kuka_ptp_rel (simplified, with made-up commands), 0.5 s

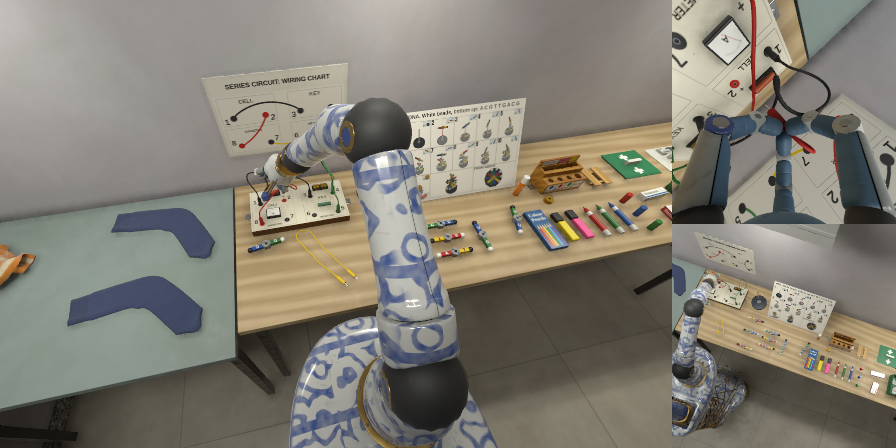R joints 3 49 18 91 18 1 -38, 718 158 155, 61 29 -74, 68 30 67, 5, tips 0 -11 131, 9 5 132, -9 5 132. Torso joints 577. Base. Head -14 53. Camera 12 133 813, 58 -15 -80, -24 -97 0

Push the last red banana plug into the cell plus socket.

PTP_REL {A1 3.72, A2 0.27, A3 2.98, A4 2.81, A5 -1.39, A6 -2.23, A7 -1.31}
GRIP(1.8)
